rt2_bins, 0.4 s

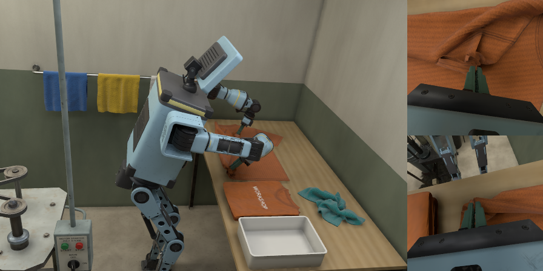R 370 38 852, -67 0 -74, -1 100 1, 4. L 508 459 845, -37 0 -93, 35 93 -14, 4. Base. Camera -177 -1659 1981, 18 86 -47, 98 -15 11

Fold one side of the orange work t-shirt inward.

0 128 128 128 128 128 128 250 129 128 128 129 127 128 248 128 128 128
